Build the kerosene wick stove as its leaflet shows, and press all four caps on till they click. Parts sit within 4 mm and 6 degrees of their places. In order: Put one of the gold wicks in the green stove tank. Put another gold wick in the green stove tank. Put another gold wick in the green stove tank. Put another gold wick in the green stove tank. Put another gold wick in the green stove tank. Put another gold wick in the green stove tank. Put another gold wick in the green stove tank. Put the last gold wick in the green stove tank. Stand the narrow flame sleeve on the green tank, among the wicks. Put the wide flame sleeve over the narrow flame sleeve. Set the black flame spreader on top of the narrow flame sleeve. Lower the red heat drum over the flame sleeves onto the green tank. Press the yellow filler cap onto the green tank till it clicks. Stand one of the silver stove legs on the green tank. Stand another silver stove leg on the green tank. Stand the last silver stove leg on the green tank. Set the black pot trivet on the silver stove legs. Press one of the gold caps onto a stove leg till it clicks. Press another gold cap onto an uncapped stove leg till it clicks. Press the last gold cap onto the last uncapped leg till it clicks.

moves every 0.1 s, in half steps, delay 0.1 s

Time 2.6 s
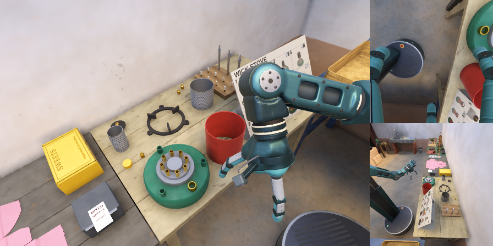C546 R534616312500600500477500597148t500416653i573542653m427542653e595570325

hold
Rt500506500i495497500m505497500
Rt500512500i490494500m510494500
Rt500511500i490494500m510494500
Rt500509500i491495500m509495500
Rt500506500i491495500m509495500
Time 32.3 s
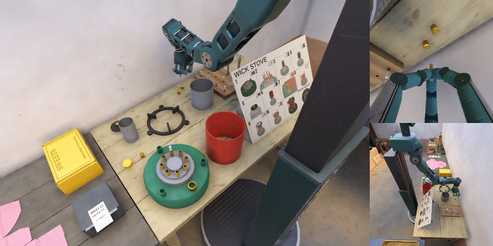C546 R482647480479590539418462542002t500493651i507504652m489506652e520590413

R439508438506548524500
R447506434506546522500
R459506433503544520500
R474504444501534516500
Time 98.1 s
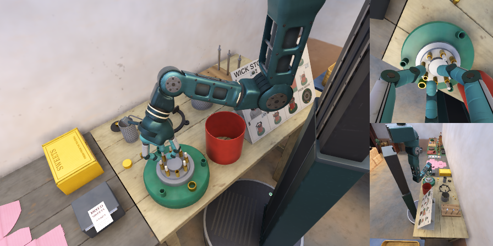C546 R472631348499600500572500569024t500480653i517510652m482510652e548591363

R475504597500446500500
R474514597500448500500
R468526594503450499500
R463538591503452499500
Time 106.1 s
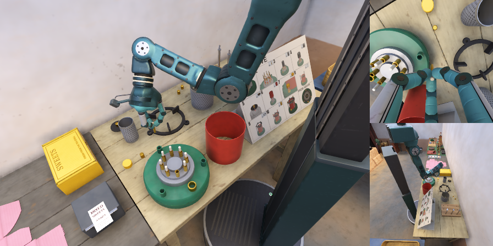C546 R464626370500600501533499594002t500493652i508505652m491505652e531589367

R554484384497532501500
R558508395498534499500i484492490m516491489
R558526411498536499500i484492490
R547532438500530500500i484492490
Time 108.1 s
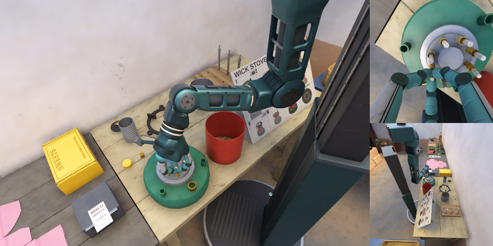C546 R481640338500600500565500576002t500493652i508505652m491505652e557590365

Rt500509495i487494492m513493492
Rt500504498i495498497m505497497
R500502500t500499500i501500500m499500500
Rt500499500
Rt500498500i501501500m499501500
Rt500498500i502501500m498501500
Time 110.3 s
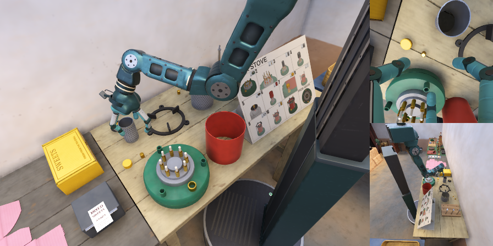C546 R440637386501600500583500556082t500451652i542525652m457525652e516584374

R433522580501512503500
R450520560501510503500
R467518539502508501500
R483512516
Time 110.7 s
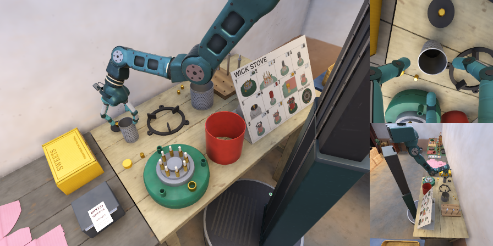C546 R429641399500600500587500549082t500451652i542525652m457525652e505578381

R496504504
hold
hold
hold
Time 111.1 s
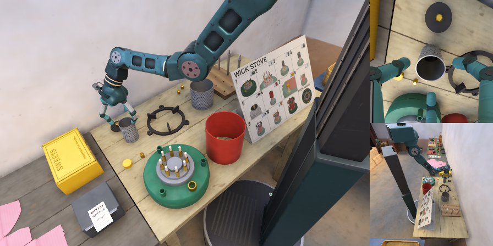C546 R427642401500600501587500549082t500451652i542525652m457525652e503576382

R499514497t500502500i498499500m502499500
R499528497497500501500t500505500i496498500m504498500
R499532497t500505500
R501530498t500505500i496498500m504498500
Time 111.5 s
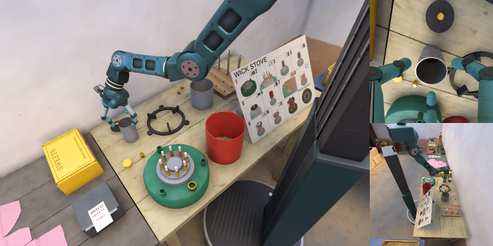C546 R427646400500600499587500549075t500455653i540523652m460523652e502576383

R501528498t500505500i496498500m504498500
R500524500t500505500i496498500m504498500
R500514500t500505500i496498500m504498500
Rt500505500i496498500m504498500
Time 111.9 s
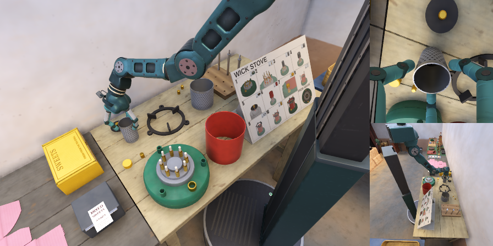C546 R427651400500600499587500549065t500461653i536521652m464521652e501575383

Rt500505500i496498500m504498500
Rt500501500i496498500m504498500
Ri501500500m501500500
Rt500507498i492495498m507496498
Rt500514496i484491495m515491495
Rt500519494i478487492m521488492
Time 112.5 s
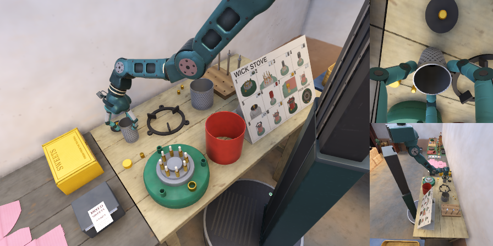C546 R428651400500600499587501549058t500464652i533519652m467519652e501575383

Rt500517494
R500496500
R501482498
R505462494t500516495
R523442476
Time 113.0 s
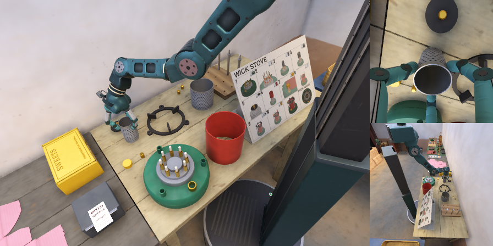C546 R428649400500600500587501549056t500466652i533519652m468518652e503576382

R547430456
R565426439
R574428428
R578430425
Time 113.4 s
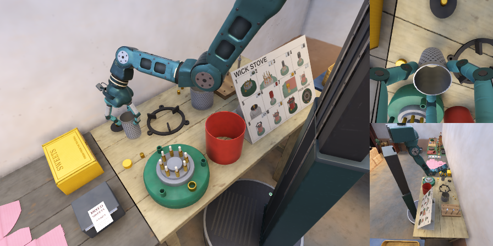C546 R438634390499600500587501549056t500466652i533519652m468518652e517585374

R578430425
R578432425
R579436423
R581442420
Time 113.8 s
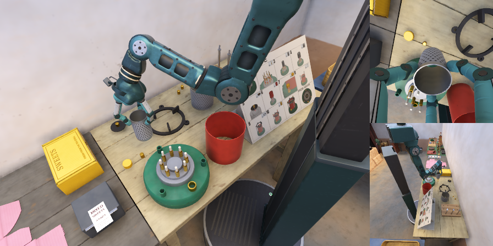C546 R455619374499600500587501549056t500466652i533519652m468518652e531589366

R583452416
R582472414
R575494417
R556512438
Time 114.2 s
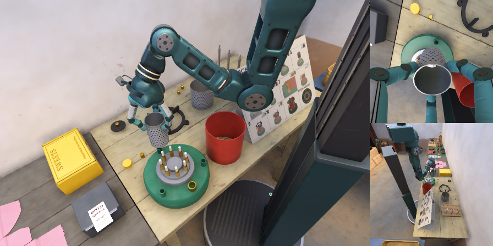C546 R472611356499600500587501548056t500466652i533519652m468518652e545591363

R533520461
R514516480
hold
hold
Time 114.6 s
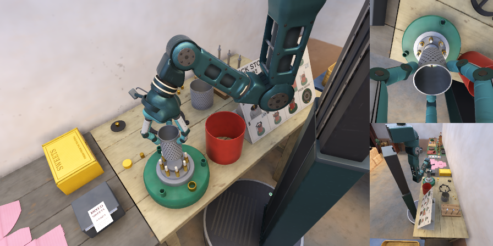C546 R479614349499600500587501549056t500466652i533519652m468518652e551591363

hold
R500522500
R500544500i478488492m521490493
R500558500m521490493
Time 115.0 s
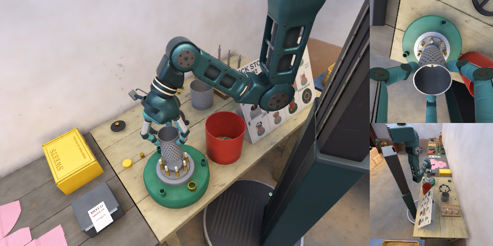C546 R479617349500600500587500549056t500466652i533519652m468518652e553591363

R498560499m521490493
R501548498m521490493
R501530498502500501500m521490493
R501514498m521490493
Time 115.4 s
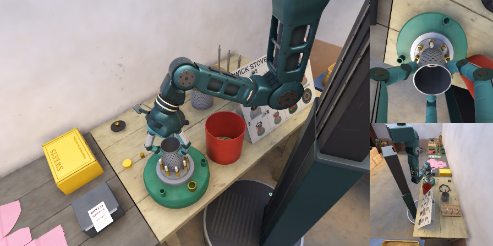C546 R479628348500600500587500549056t500466652i533519652m468518652e557590364

R500504500m521490493
Rm521490493
Rm521490493
Rt500512496i483491494m516492495
R500500500t500504499i494497499m506497499
R500502500t500499500i501500500m499500500
Rt500499500
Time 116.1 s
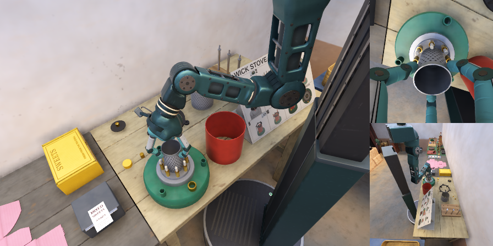C546 R479630348500600500587500549059t500464652i534520653m467519652e557590364

Rt500499500i501501500m499501500
Rt500498500i502501500m498501500
R500498500t500493500i505503500m495503500
R500480500t500487500i509505500m490506500
R501460503t500484500i513507500m487508500
R504452520t500483500i515508500m485509500
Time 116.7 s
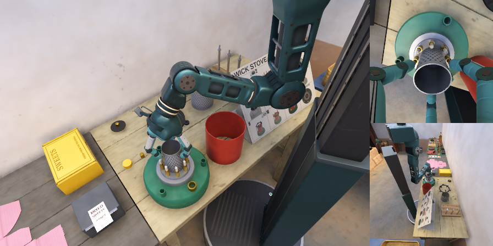C546 R479627348500600500587500549076t500454652i541524653m460523652e556590364

R508454542t500483500i516509500m484509500
R516466580t500483500i516509500m484509500
R523482610t500487500
R532500624t500492500
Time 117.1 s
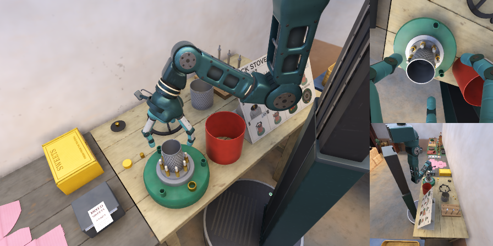C546 R481619358499600500587500549115t500435653i558533653m443533653e556590362

R537514626501500498500
R539524623
R539530623
R541530624
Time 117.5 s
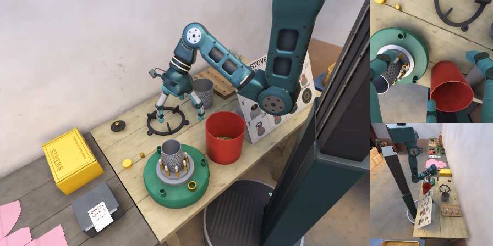C546 R488621384499600499587501548129t500427653i563536653m437536653e553591358

R540528625501498498500
R539526627
R536526628503500499500
R534528627503504499500
